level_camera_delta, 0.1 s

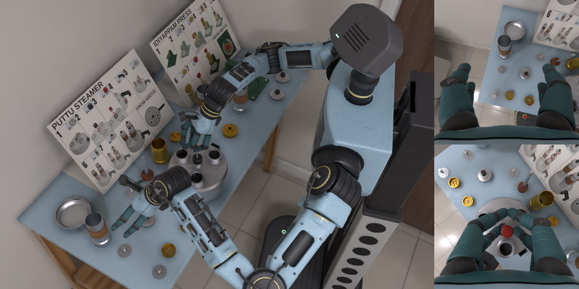R -87 1067 835, -45 87 -18, -39 -1 92, 0, tips 18 -4 131, 19 9 131, -19 18 131, -19 -17 131. L -224 1011 577, -55 82 17, 30 0 95, 112, tips 19 66 131, 19 -66 131, -19 -66 131, -19 66 131. Base. Camera 2022, 0 79 62, 100 0 0

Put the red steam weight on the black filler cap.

R509506493500499499500t500502499i500496499m500496498r500505498 L500500500500500500500t500500500i500500500m500500500r500500500 B500500500
